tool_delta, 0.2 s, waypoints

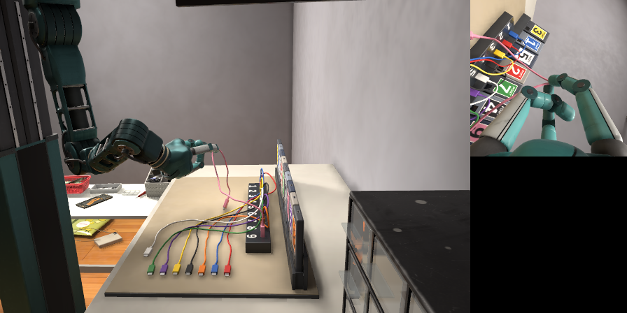R -70 250 936, 71 4 70, 3 -100 3, 15, tips 0 28 103, 7 4 151, -9 5 152. Base. Camera 436, -1 27 96, 100 3 0

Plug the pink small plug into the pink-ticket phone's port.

R514488481501498500485t500501501i495497497m500499500 B500500500
